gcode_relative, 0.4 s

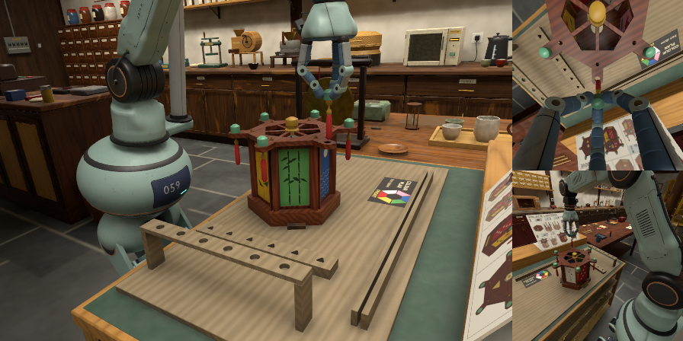R 541 -24 1105, 0 0 -100, 86 51 0, 15, tips 0 -15 146, 14 8 146, -14 8 146. Base. Camera 802 -658 1212, -53 77 -36, 84 54 -6

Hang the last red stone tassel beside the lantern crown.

G91 G1 X-1.3 Y0.9 Z-16.8 A-0.6 B0.6 C0.0 S0.7
